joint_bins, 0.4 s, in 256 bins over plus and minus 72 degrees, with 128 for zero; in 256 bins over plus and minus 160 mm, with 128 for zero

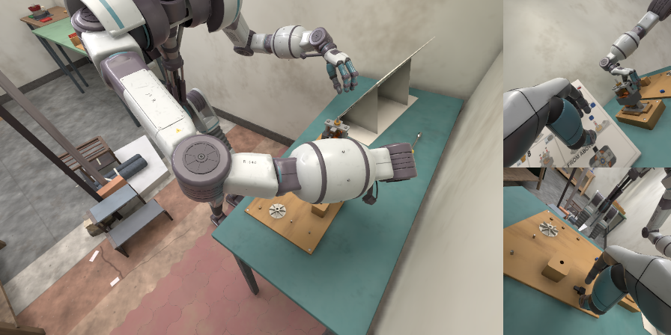R joints 89 17 -87 67 108 -96 -128, 676 7 845, 1 13 -99, -100 9 0, 14, tips 22 34 153, 23 83 155, 9 54 93. L joints -13 38 30 126 94 -40 -48, 498 394 958, 53 -31 -79, -67 41 -61, 40, tips 21 -28 153, 30 -88 154, 6 -89 154. Torso joints 507. Base. Camera 802 -479 1524, -48 45 -76, 78 62 -12

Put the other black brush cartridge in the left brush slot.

126 127 128 127 127 129 127 31 128 128 128 128 128 128 128 128 128 128 128 128 128 128 128 128 86 128 128 128 128 128 128 128 128 128 128 128 128 128
